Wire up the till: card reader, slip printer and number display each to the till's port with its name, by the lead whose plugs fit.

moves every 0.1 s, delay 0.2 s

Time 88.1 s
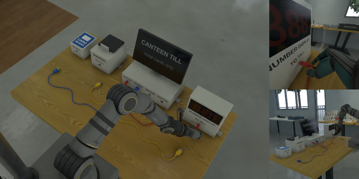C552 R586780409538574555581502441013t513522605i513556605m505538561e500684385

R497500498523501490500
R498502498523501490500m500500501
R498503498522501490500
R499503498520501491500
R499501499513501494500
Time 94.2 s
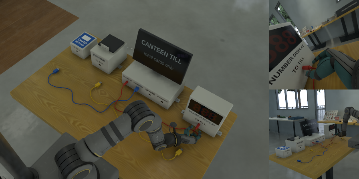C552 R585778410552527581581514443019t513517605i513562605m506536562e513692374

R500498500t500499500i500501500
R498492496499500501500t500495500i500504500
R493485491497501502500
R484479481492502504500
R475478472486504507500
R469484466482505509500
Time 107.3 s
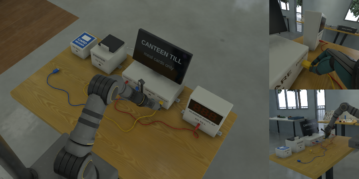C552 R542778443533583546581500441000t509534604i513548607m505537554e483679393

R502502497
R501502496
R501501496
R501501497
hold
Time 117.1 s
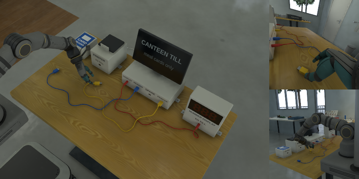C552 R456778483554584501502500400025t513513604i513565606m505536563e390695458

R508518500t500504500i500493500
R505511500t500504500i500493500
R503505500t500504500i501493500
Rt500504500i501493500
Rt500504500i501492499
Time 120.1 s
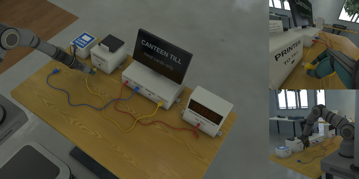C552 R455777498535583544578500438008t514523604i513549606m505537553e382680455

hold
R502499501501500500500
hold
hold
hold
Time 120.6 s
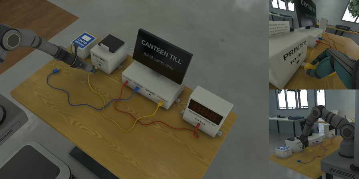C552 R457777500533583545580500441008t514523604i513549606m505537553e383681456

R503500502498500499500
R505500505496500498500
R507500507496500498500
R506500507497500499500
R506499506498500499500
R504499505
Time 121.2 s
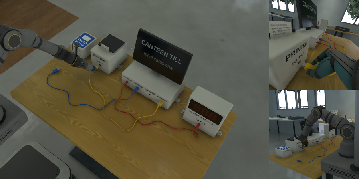C552 R458777502534584542580497441008t514523604i513549606m505537553e384683456

R503499504500501500500
R502499504500502500500
R502500503
R502500502
hold
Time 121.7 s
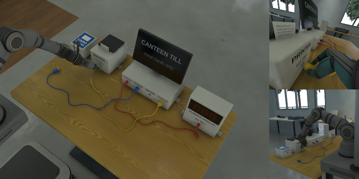C552 R460777504535584541580495440008t513523604i513549606m505537553e385685457

Rt501509498i501490496
Rt502510498i502488496
Rt502512497i502487495
Rt502514496i502486495
R501500501500501500500t503518494i503481492
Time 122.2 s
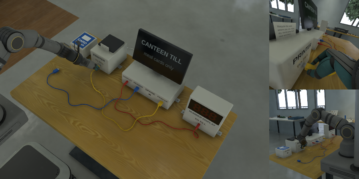C552 R460777504536584540579495439007t512523604i513549606m505537553e385686457

R501499503499506501500t505528488i506472485
R500499505498511502500t505533484i506467480
R501499507498511502500i504466479
R502500508499508501500t507532485
R503500508499505501500
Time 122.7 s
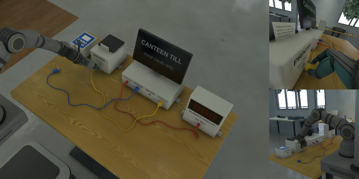C552 R460777504537585537576495435005t511525604i514549606m505537553e386687457

R504500509500505500500
R504500509500505500500
R503500508501505500500
R503500507501503500500t511531485m500501499
hold
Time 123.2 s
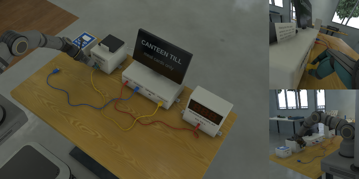C552 R461777506540586531568495427005t508526603i513549606m505537553e387692458

hold
hold
R503500501502488498500t510524491i505473487
R502500497503478497500t504508498i502490497
R501501495506478498500t500499500i500501500
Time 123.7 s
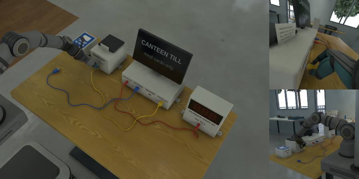C552 R461777506541586530566495425005t508527603i513550606m505538552e388693458

R499502494508485500500t499499500i500501500
R495504491t499499499i500501499e490488499
R491505487t499499499i500502499e489491501
R491504487t500495500i499506499m500500501
R493503490t502495501i499507499m500499504
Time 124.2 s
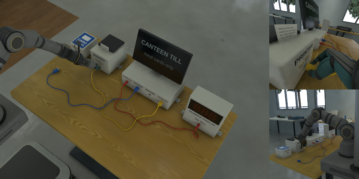C552 R461777505534582546582499442009t508524603i513552606m505538552e385685457

R497501494t504498501i500504500m500498506
Rt504501501i500501500m500497505
Ri500499500m500499504
Ri500498500m500499503
Rm500500502
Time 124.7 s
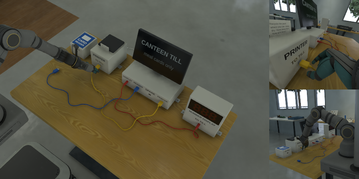C552 R458779501533582547582499442015t511520604i513558605m505536558e382683457

Rt501502500i500498500m500501503
R500499500t501505500i500495500
Ri500495500
R501498500t500504500i500495500
Rt500504500i500494500
Rt500504500i501495500
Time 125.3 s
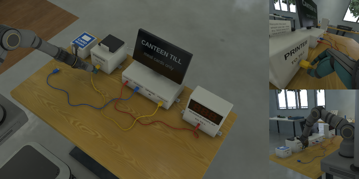C552 R458778501533582547582499442007t513526604i513553605m505536562e382683457

Rt500504500i501494500
R500500500t500504500i501494500
R500500501t500504500i501494499
R500499502t500504499
R501499504t501510497i502489496m500500498
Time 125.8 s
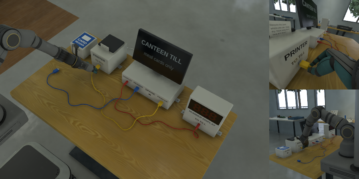C552 R458778501533582547582499442000t513530605i514546606m505537562e382683457

R502499505t502515495i503484494m500500497
R503499507t502515495
R503499509m500500497
R504499510m500500497
R505499512t504514495i503483493
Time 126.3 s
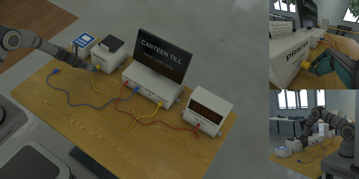C552 R458778502533582546581499442000t510532604i513546606m505537560e383683457

R505499513
Rm500500497
R503500510501499500500
hold
Rm500501498
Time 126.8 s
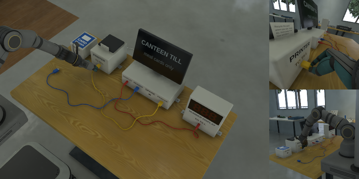C552 R459778503534582546581499442000t510532604i514547606m506537556e384684457

hold
R504500509
R503500505
R502501501
R502501499
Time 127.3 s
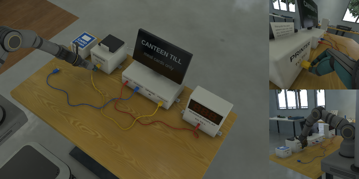C552 R458778504534582546581499441000t510532604i514547606m506538553e384684457

R501501498
R501500498
hold
R501500499
hold
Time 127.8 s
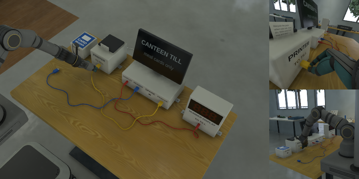C552 R458778503533582547582500442000t513531605i515546606m506538553e383683457

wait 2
R501500500t501508497i500490496m500500502
Rt500496499i498505499m500499506
R501499500t500488500i499515500
R501499500t500486500i498517499m500500505
Rm500500504
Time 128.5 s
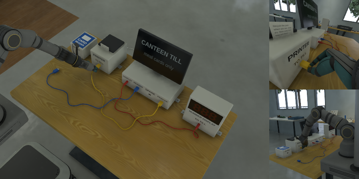C552 R458778503533582547582500442000t513529604i514547605m506537557e383683457

Rt500495500i499506500
Rm500500502
R500500500
Ri500499500
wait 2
R500500500
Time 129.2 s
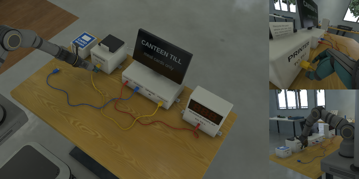C552 R459778503533582547582500442020t513517605i513562606m506537562e383683457

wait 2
R497492496t500496500i500505500
R492485493500501500500
R477479489500502500500t500496500i500504500
R462479488500504501500
R448486489500504501500
R440494491500505501500
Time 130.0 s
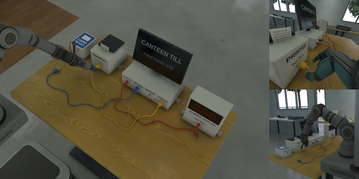C552 R454773500534582546581500441026t513513605i513566605m506537562e381679455

R435501494499505500500
R433503495499506500500
R432504495499506501500
R433504494499506501500
R433504495499506501500
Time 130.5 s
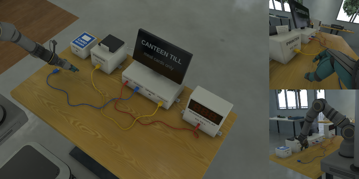C552 R428771497537582544576500435027t513513605i513566605m506537562e369670453

R434504495499506501500
R440505496499505501500e476500504
R450506498499504501500
R468510501500503500500
R485512505500502500500
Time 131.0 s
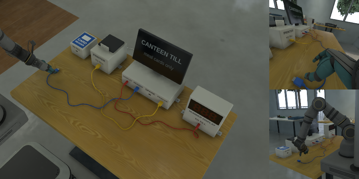C552 R400773494540583540571500429027t513513605i513566605m506537562e359668453

R497512506
R502508505
hold
hold
hold
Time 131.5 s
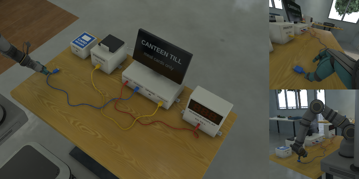C552 R394777496541583539569500428027t513513605i513566605m506537562e356672457

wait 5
R505504504t500506500i500495500
R509510509
R513517514500499500500t500506500i500495500
R514520516t500505500i500494500
R513519513t500504500i500494500
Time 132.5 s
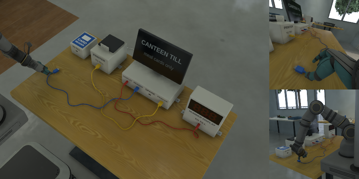C552 R396778497541583539569500428021t513516605i513563606m506537562e356673458

R510516510t500504500i500494500
R506511506t500504500i500494500
R504506503t500504500i500494500
R502503501t499504500i500494500
Rt499504500i500494500
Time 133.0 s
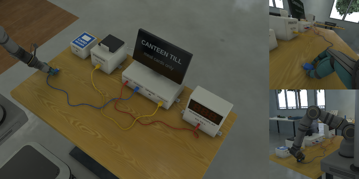C552 R400786503540583539570500428011t513522605i513555606m506537562e358681463

Rt499503499i500496499
R501502501500499501500t500509498i502491497m500500499
Rt501514495i503486494m500500497
Rt501516495i503485494
Ri502484494m500500497
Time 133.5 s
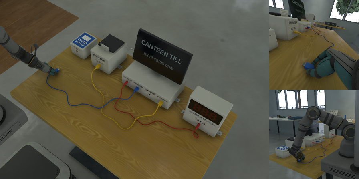C552 R401786503540583539570500429007t514524605i513550606m506537562e359681463

Rm500500497
Ri502485494
hold
R501500499t501516495m500500497
R501492499
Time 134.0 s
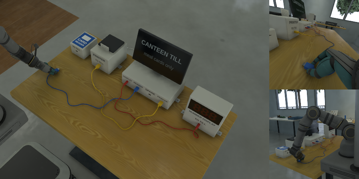C552 R401786503540583539570500429006t514525604i513550605m506537557e359681463

R502482500500499500500
R509473504500496500500t500514496i501487495m500500498
R518471511500493500500t500509498i501492498
R530480526501491500500t500508498i501493498
R538490539501491500500
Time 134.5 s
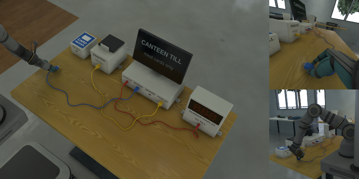C552 R402780504538583540572500431007t513525604i513550605m506537554e359678461

R541499545501492500500
R538501543500494500500t501509498i501490497
R530502535500496500500t501511497i502489496
R522502526t501512497i502488496m500501500
R513502517501499500500t501514496i502486495
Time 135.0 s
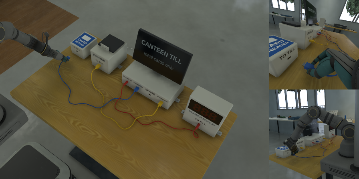C552 R417777521533583545580500439007t513525605i513550606m506537553e366681462

R508501510t501513496i502488496
Rt501511497i502490497m500500499
Rt501508498i501493498
Rm500499500
Rm500500501
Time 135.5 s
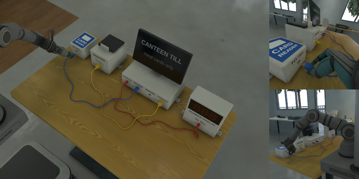C552 R422778527533583545580501440007t513525604i513551606m506538553e369687464

hold
R501499500
R503499502500499500500
R505498504
R506498506
R505498506499500500500
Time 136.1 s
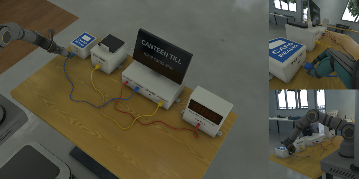C552 R422778527533583546580501441007t513525604i513551606m506538553e370687464

R505499505
R504500505
R504500504
R503499503500501500500
R502499502
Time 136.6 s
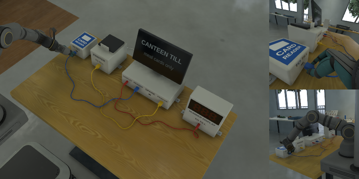C552 R424777530533583545581500441007t513525604i513551606m506538553e371689465

R502499502501501500500i501491497
Rt502510498i502489497
Rt502511497i502488496
Rt503513496i502487495m500500499
Rt503514496i503485495
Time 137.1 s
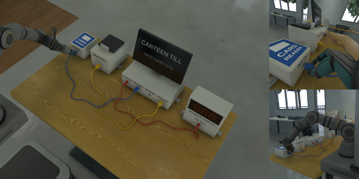C552 R424777530533583545580500440007t512525605i513551606m506538553e371690465

Rt503515495i503484494
Rt504519493i504481492
R502501502501501499500t505528488i505471485m500500501
R502501504502503498500t505532484i503467480
R501501506502504499500t508531484i498467479
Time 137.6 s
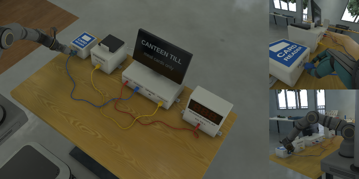C552 R425777530533583545580500440005t512527604i521550606m506538553e371690465

R502500505501505499500t511525489i502472485m500500499
R502500505500505500500t514526489i504473486
R503501505500505500500t514529486i505470483
R504501506500505500500t515532484i507468481
R503501505501505500500
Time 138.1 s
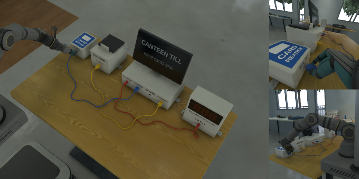C552 R425777532538582544576500435005t508527604i513550605m506538553e371693466

hold
Ri507468482
hold
R503500501500500500500
Rt503532484
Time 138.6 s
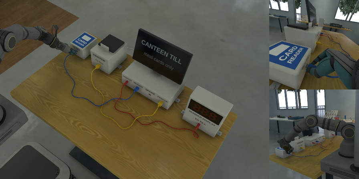C552 R425777533540581542572500431005t517526604i513550605m506538552e371696467

hold
hold
R502500500500498500500
R502500499499495501500
R501499497499493501500
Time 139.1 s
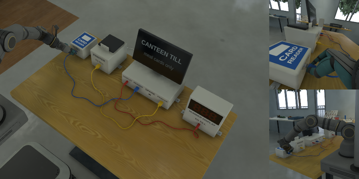C552 R425777533540582542573500431005t517526604i513550605m506538552e371696467

R501499496499492501500
R500498495499492501500t501533484i507468481
R500499495499493501500t499530486i507471484
R499499496t496523491i505477489
Rt494515495i503484494
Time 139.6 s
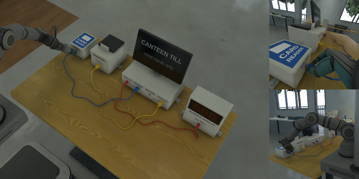C552 R425777532534583545579500439005t520526604i513549605m506538552e371692466

hold
hold
Ri503483493
hold
Rt499514496i501485494
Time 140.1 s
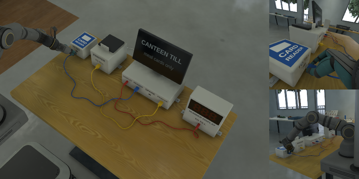C552 R425777531533583545581500441006t516525604i514550606m506538552e371690465

Rt500512497i500487495
Rt500511497i500489496
Rt501511497i502490497
Rt501511497i502491497
Rt500510497i501491497
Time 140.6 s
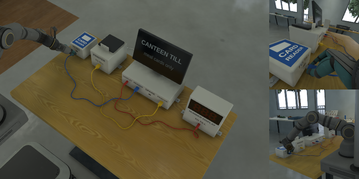C552 R425777531533583545581500441007t514524605i513550606m506538552e371690465

Ri501491497
Rt500509498m500500501
R498498496i501492497
R493497489e492488497
R484497476
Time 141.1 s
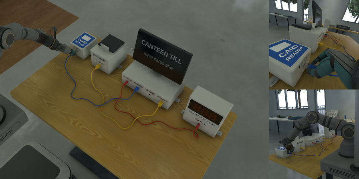C552 R425777531533583545581500441007t514524605i513550606m506538553e371690465

R475498463500499500500
R467501453t500508498i501492498
R464503447t500510497i501490497
R465507448t501511497i502489497
R469511453499500500500t500513496i502487495
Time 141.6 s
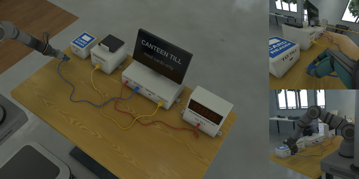C552 R415776518532583546581500442007t514524605i513551606m506538553e366681462

R478515465t501514496i503486495
R486518479t501516495i503484494
R494516490
R498512496t500512497i501488496m500500499
R500507499t500508498i500492498
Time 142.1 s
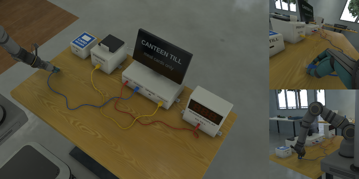C552 R405782502532583546582500442007t514525605i514550606m506538553e360675459

Rm499500500
hold
Rm500500501
hold
Rt500508498m500500501
Rt500504499i501496499
Rt500499500i500501500m499500500
Rm500500499
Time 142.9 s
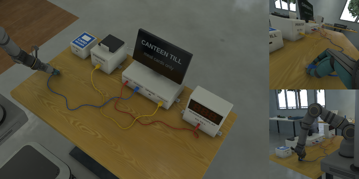C552 R404785502532583545582500442007t514525605i513551606m506538553e359677461

Rt500498500i500502500
Rt500498500i500502500
Rt500497500i499503500
Rt500492499i500509499m500500502
Rt499493500i500509499m500499506
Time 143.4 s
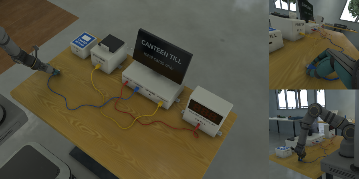C552 R404785502532583545582500442011t514522605i513553606m505538553e359677461

Rt499496500m500499504
Rm500500505
Rm500500505
hold
Rt500501500
